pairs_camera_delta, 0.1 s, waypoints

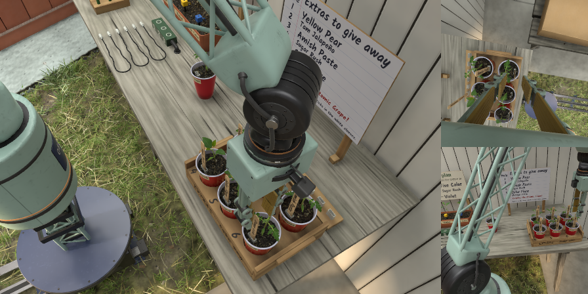R 78 135 689, 0 59 80, -85 42 -31, 46. Base. Camera 1672, 1 -59 -80

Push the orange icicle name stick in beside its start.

position x=-16 y=-15 z=-37 rotation rx=+0.2 ry=-0.1 rz=+0.1 grip=+24 | base forward=-1 left=+0 turn_left=+0.0
